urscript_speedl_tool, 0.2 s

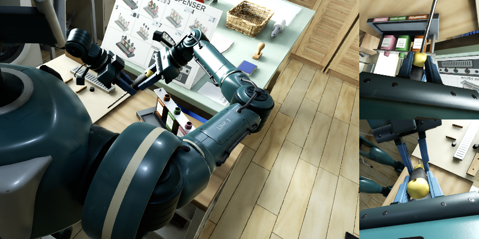R -26 550 723, -68 72 -10, -13 1 99, 33. L -59 575 719, 71 70 10, -14 0 99, 26. Base. Camera 1536, 11 69 72, 99 -16 0

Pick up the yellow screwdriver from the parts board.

speedl(in_tool([0.000, 0.000, 0.000, 0.00, 0.00, 0.00]), a=5) # right
rq_move(254) # right
speedl(in_tool([0.000, 0.000, 0.000, 0.00, 0.00, 0.00]), a=5) # left
rq_move(150) # left
set_base([0.000, 0.000, 0.00])
